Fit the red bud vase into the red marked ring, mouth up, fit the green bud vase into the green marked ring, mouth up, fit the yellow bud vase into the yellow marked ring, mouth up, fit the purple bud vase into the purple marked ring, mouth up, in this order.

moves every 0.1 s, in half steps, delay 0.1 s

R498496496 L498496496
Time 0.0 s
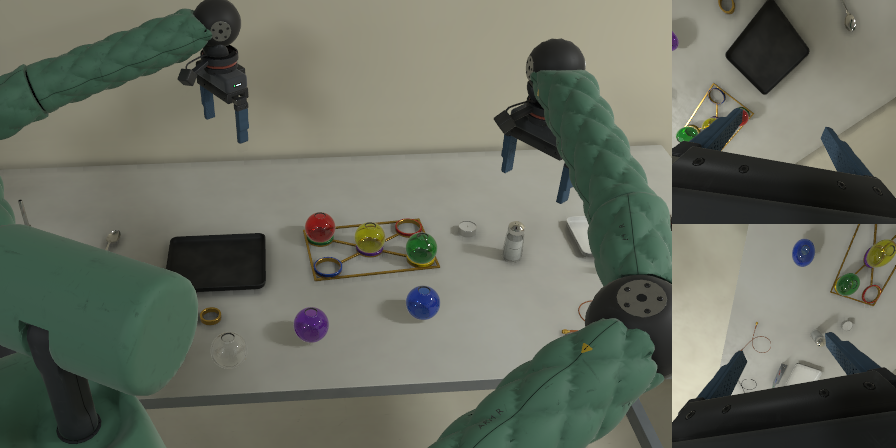C537 R585689531500600500437500578110e583652405 L446695589500600500437500578110e333672542

L509502496
L522514495500500500492e523492512
L544530491e537488519
L565548489500500500494e549476522
L582558488e562466525
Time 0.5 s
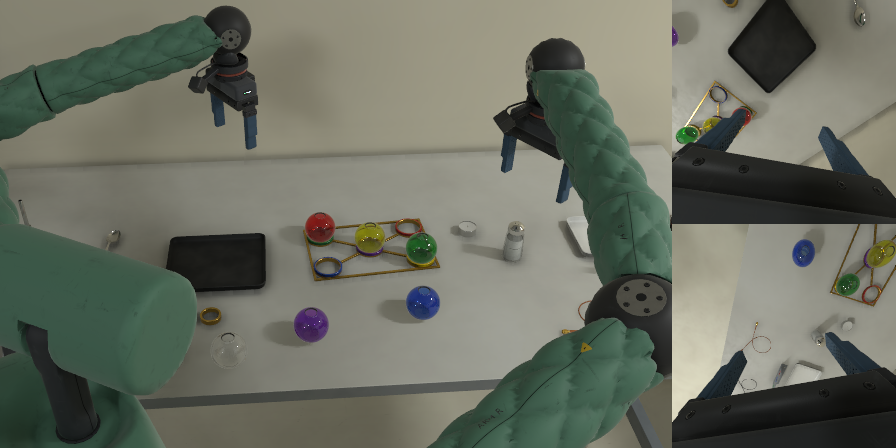C537 R585688531500600500437500578110e583652405 L452699588500600500437500578096e335671543

L588564487502500499495e570460526
L587564488
L586562486500500500496
L587566488
L584568487e590476526
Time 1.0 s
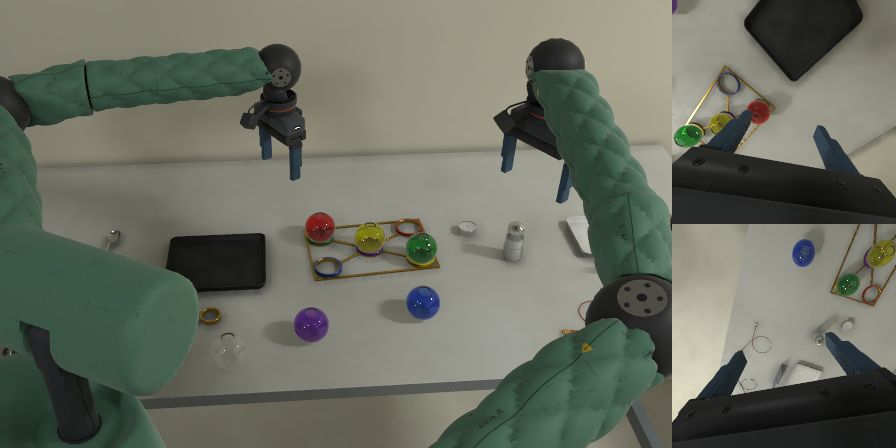C537 R585688531500600500437500578110e583652405 L475717586499600500437499578087e351663549

L578572487501500497500e585486524
L568572490e580494522
L547562492e561510519
L525546493e538528516
L509526496e523528512
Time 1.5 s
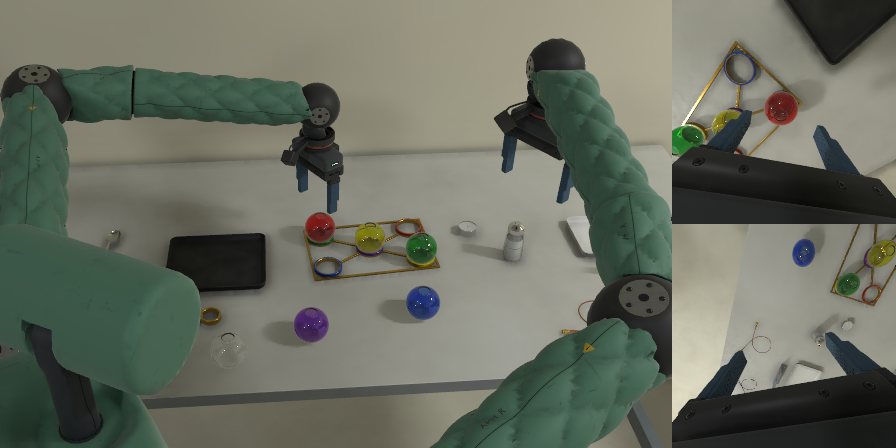C537 R585689531500600500437500578110e583652405 L492736584499600500437500578087e369662555

L501508497e517516508
R498496496
hold
hold
L501496497
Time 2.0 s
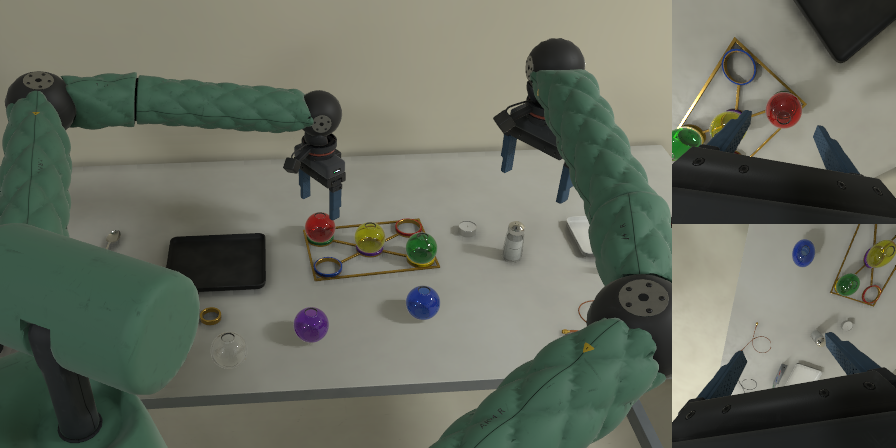C537 R585688531500600500437500578110e583652404 L492738584500600500437500578087e369664555

hold
L500492496
R500496496
hold
hold
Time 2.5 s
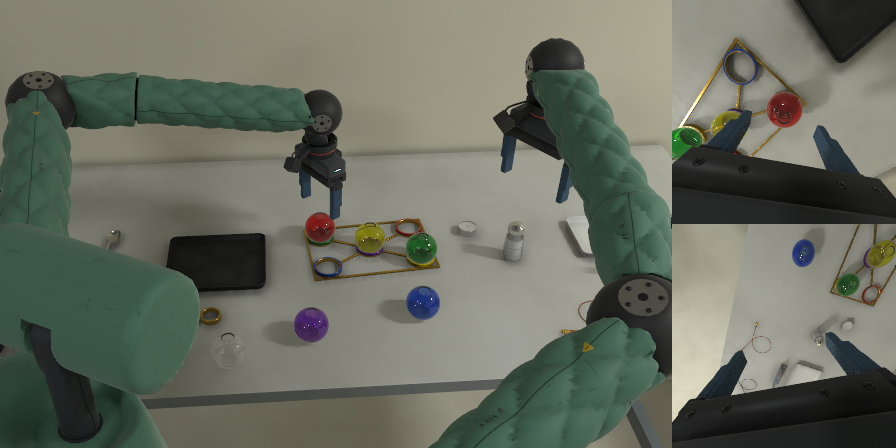C537 R585688531500600500437500578110e583652404 L492737583500600500437500578087e369663555

hold
L498508496e514518507
L499524494e513534510
L499544492
L499554494
L499556494
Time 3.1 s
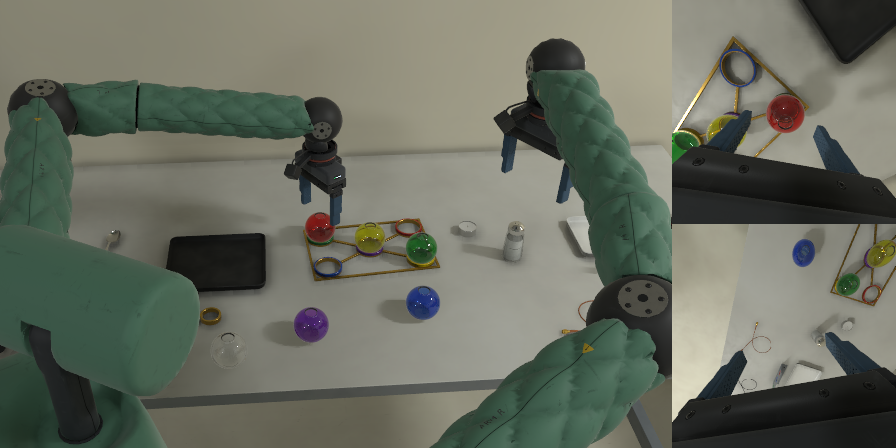C537 R585688531500600500437500578110e583652405 L492744583500600500437500578087e369669556

L498546496
L498534496
R498498496 L499520498
hold
hold
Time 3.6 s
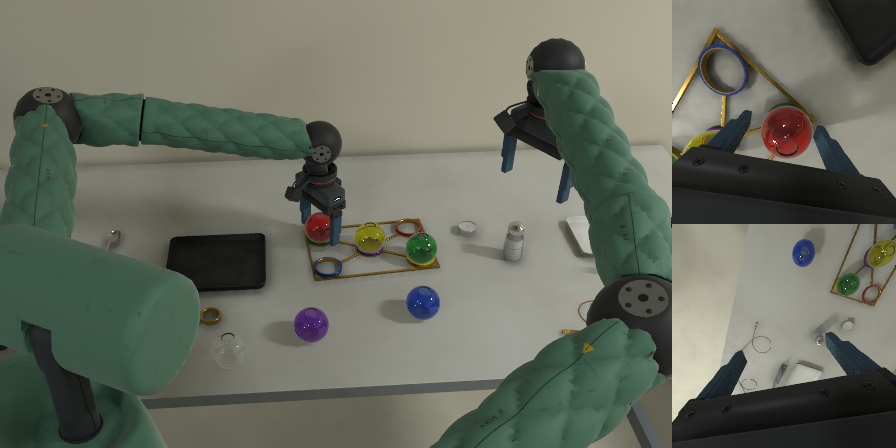C537 R585689531500600500437500578110e583652405 L492754582500600500437500578087e370672557

hold
L499496498500500500466
hold
hold
L500496496
hold
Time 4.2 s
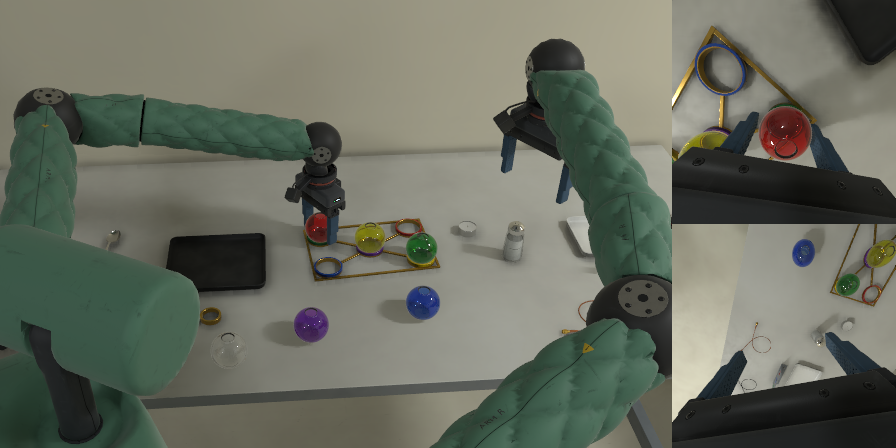C537 R585689531500600500437500578110e583652405 L492754583500600500437500578064e370672557

hold
hold
hold
L499478498e514494502
L501458497e513486501
L511428500e520474500
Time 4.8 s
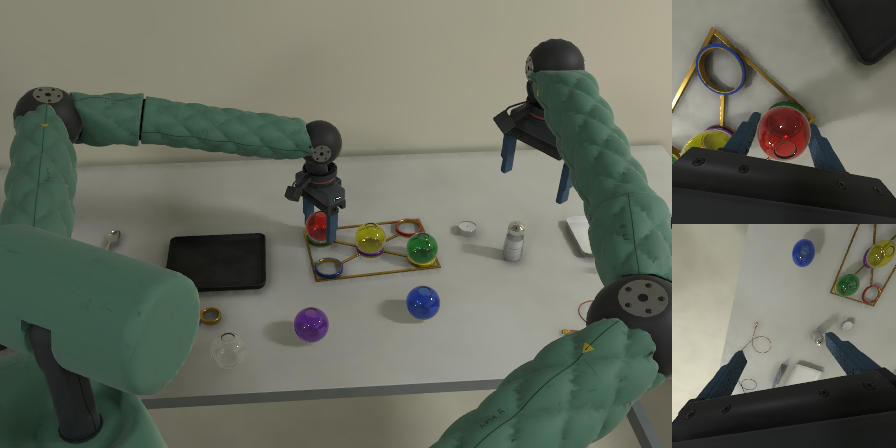C537 R585689531500600500437500578110e583652404 L492751583500600500437500578064e370671557

L527410501
L555416506
L581438510
R501498497 L601464514e619474511
L609482515e626480507
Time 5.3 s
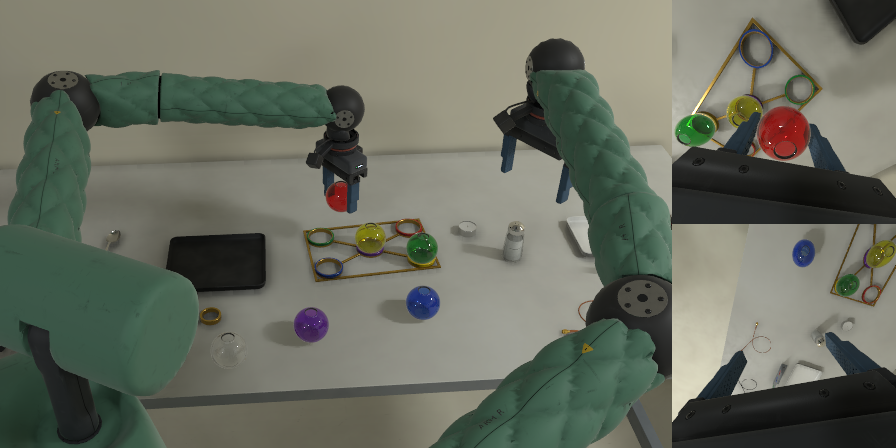C537 R585689531500600500437500578110e583652404 L505735585500600499437500578064e380664557

L609492515e629488504
L609496515e630498501
L601502514e624506498
R497496497 L593508511e616514494
L565514508e590520495
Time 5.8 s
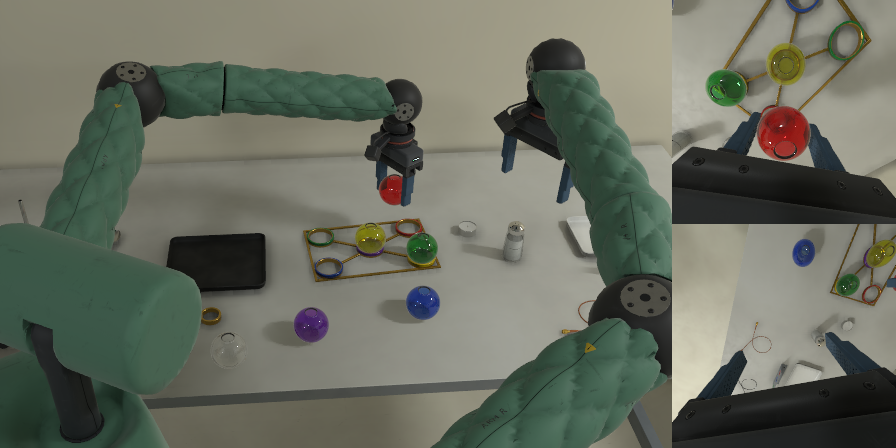C537 R585689531500600500437500578110e583652405 L535735589499600499437500578064e413660557

L537518505e560522497
L512510503
hold
L498496496
R500496496
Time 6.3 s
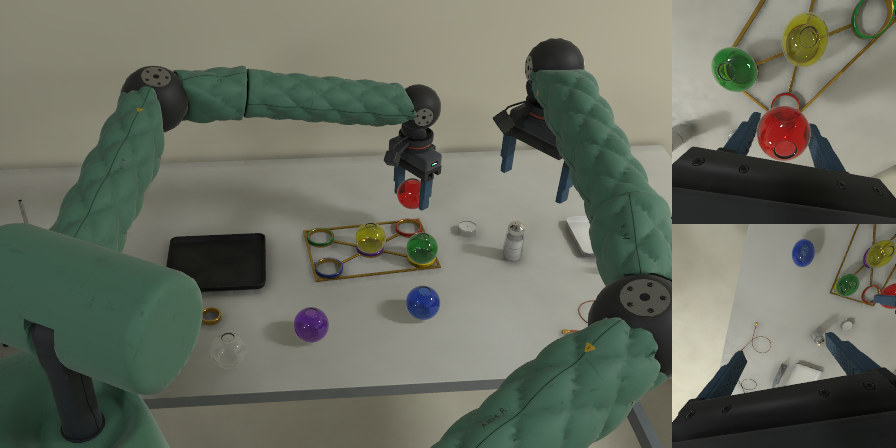C537 R585688531500600500438500578110e583651404 L540738590500600500437500578064e418661557

hold
hold
hold
R498498496 L497496497
hold
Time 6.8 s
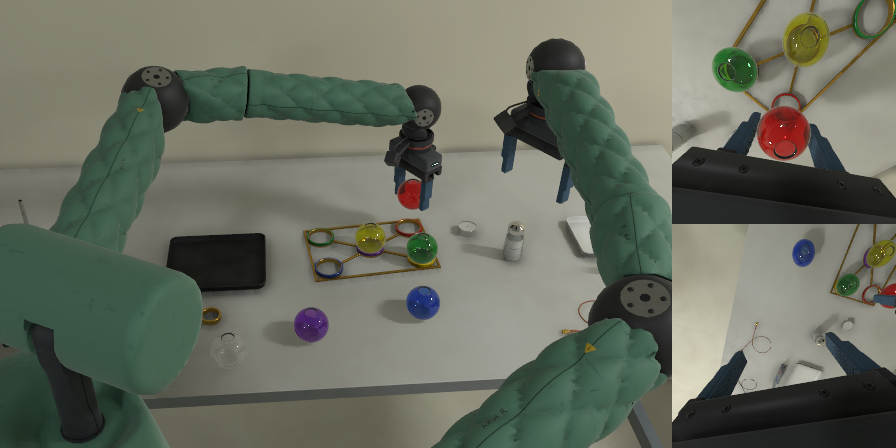C537 R585689531500600500437500578110e583651404 L540738590500600500437500578064e418661557

hold
hold
L499512498
L498528501
L496546502
R499496498 L498550501e525530502
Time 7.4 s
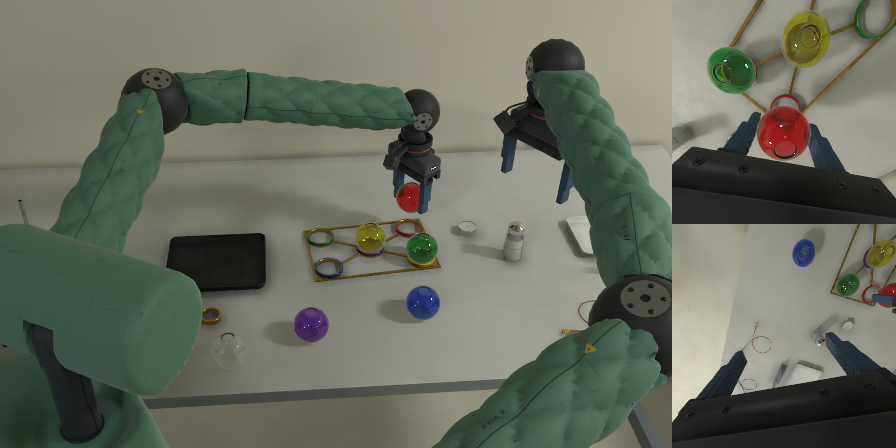C537 R585689531500600500437500578110e583652404 L540742591500600500437500578064e418663557

L497548499
L501536497
L499524498
L498514496
L498506496
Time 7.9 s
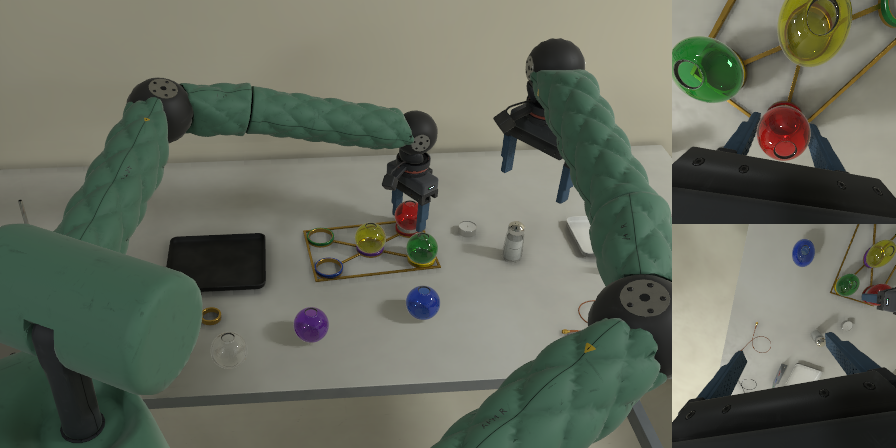C537 R585688531500600500437500578110e583651404 L540753591500600500437500578064e419668558

hold
hold
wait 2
L501494497
hold
L500494496
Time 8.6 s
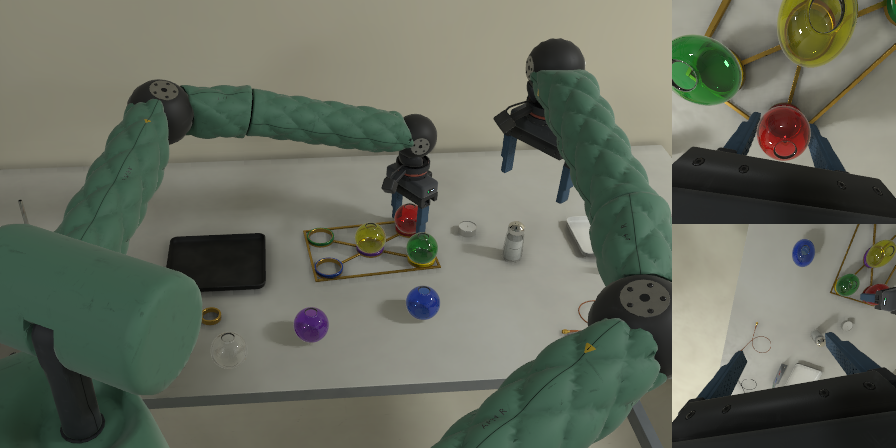C537 R585688531500600500437500578110e583652405 L540754591500600500437500578064e420668558

hold
hold
hold
L499496498500502500523
hold
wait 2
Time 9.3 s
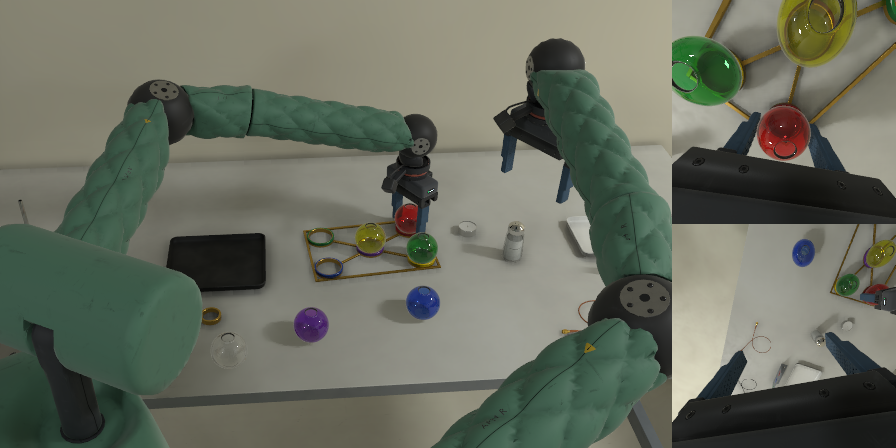C537 R585688531500600500437500578110e583652405 L540754591500600500438500578067e420668558

hold
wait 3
L501478497
L500454496e515492495
L501424487e512474492
L502410471502498499500
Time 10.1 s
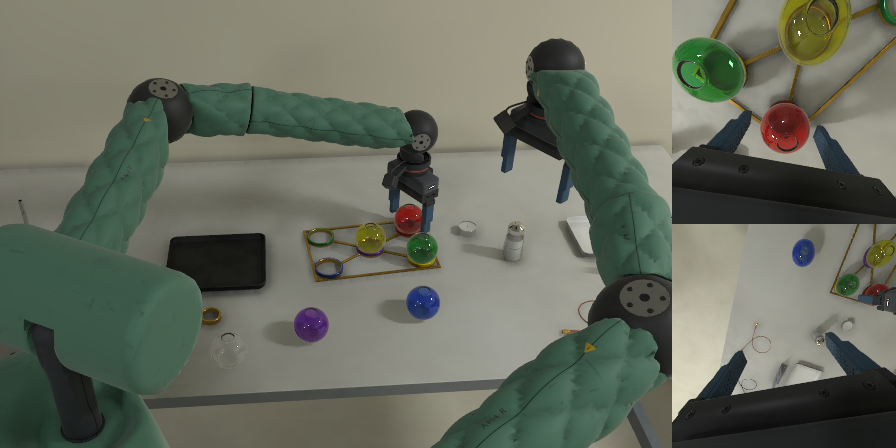C537 R585689531500600500437500578110e583652405 L540749591500600500438500578087e419665558

L511420440
L517448411
L521482399e530490493
L520500403e532494494
L514514428e531504497
